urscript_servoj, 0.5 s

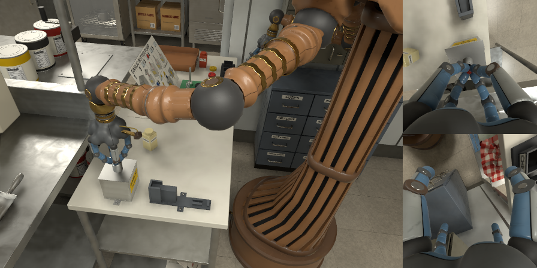R joints -74 -48 77 122 47 -97 58, 459 -487 99, 10 0 -100, 73 -68 7, 195, tips 0 -110 179, 109 0 179, 0 109 179, -109 0 179. L joints 87 86 -107 95 84 -73 -23, 542 663 178, 0 1 -100, -84 54 0, 10, tips 0 13 179, 15 1 179, 0 -16 179, -14 0 178. Torso joints 447. Base. Camera -80 1126 926, 39 -65 -65, -84 -54 4
servoj([-1.2836, -0.8461, 1.3520, 2.1231, 0.8228, -1.6843, 1.0184]) # right
rq_move(0) # right
set_thumb([0.000, -0.110, 0.179]) # right
set_index([0.109, 0.000, 0.179]) # right
set_middle([0.000, 0.109, 0.179]) # right
set_ring([-0.109, 0.000, 0.179]) # right
servoj([1.5183, 1.5096, -1.8698, 1.6580, 1.4734, -1.2770, -0.4018]) # left
rq_move(243) # left
set_thumb([0.000, 0.013, 0.179]) # left
set_index([0.015, 0.001, 0.179]) # left
set_middle([0.000, -0.016, 0.179]) # left
set_ring([-0.014, 0.000, 0.178]) # left
set_torso([0.447])
set_base([0.000, 0.000, 0.0000])

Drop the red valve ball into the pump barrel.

servoj([1.5171, 1.5089, -1.8697, 1.6608, 1.4718, -1.2773, -0.3974]) # left
rq_move(255) # left
set_thumb([0.000, 0.012, 0.179]) # left
set_index([0.014, 0.001, 0.179]) # left
set_middle([0.000, -0.015, 0.178]) # left
set_ring([-0.013, 0.000, 0.178]) # left
set_base([0.000, 0.000, -0.0004])
